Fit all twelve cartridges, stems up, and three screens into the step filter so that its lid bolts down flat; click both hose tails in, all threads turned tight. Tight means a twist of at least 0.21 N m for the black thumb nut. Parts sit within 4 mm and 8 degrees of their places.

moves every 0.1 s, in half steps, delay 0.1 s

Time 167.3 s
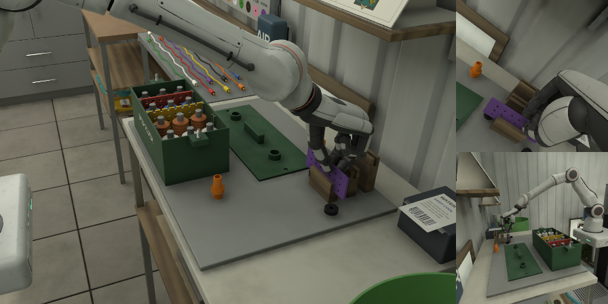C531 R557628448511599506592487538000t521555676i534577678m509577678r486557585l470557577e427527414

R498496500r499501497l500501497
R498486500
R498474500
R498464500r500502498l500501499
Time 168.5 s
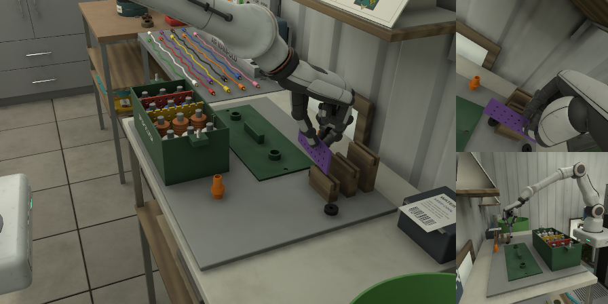C531 R547613453512599504597487522000t521555676i534577678m509577678r485561579l469560572e414519416

R453484521498526501500
R451482523498530501500
R446478526498534500500
R444478527498534500500
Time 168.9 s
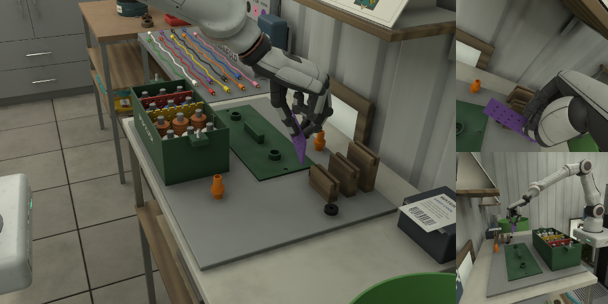C531 R537610457513599501599487502000t521555676i534577678m509577678r485561579l469560572e405515418

R441478529498536501500
R444480527500538502500
R444480527500538502500
R441480529498540501500
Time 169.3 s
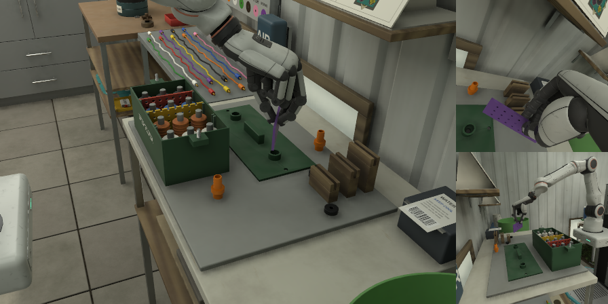C531 R525606463513599498596487475000t521555676i534577678m509577678r485561579l469560572e398513421

R441480529498538501500
R441484529499538504500
R440484526499538504500
R437486528499538504500
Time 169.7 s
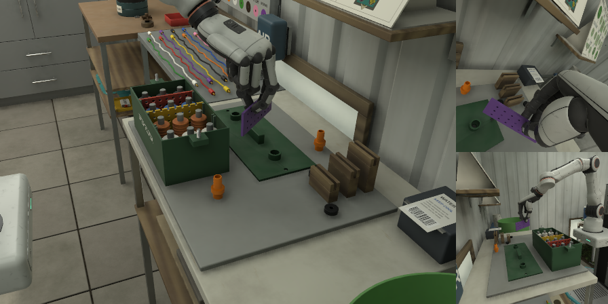C531 R513601470512599494585487448000t521555676i534577678m509577678r485561579l469560572e396513425

R436488527500538502500
R432492524499538504500
R429492521499538504500
R421496518499538504500
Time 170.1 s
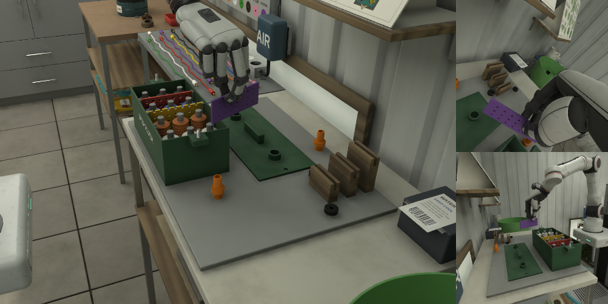C531 R499599475510599492567487427000t521555676i534577678m509577678r485561579l469560572e396515430

R416500514499538504500
R412508513499534504500
R415518512499526504500
R432522510499516504500
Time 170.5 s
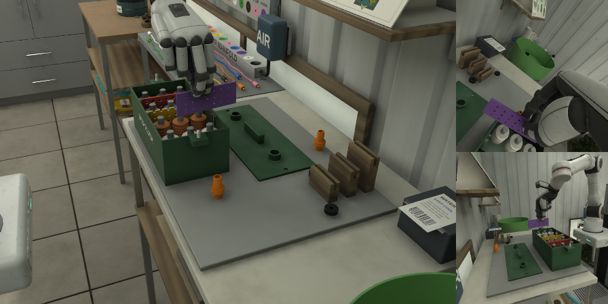C531 R482599479508599489544487411000t521555676i534577678m509577678r485561579l469560572e395516434

R452518509
R474510504
R490504500
hold
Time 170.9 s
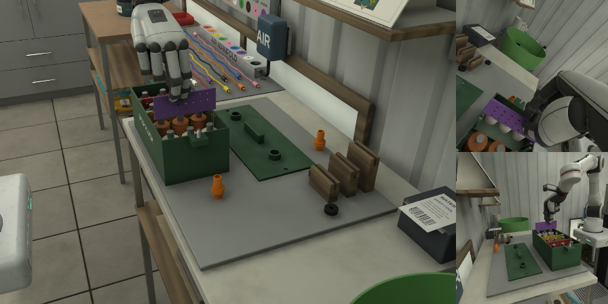C531 R471602482506599488538487408000t521555676i534577678m509577678r485561579l469560572e393516436

hold
hold
hold
R499498496
hold
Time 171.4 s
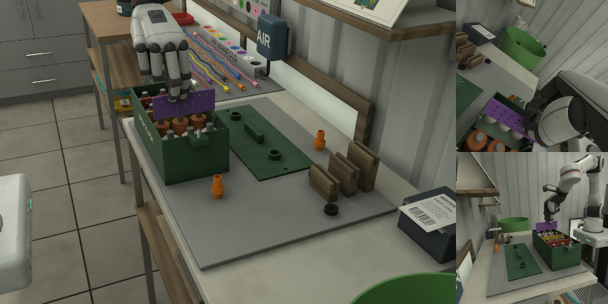C531 R471603482505599488538487408000t521555676i534577678m509577678r485561579l469560572e393516436

hold
hold
R499502498
R499506498500502498500
R499508498
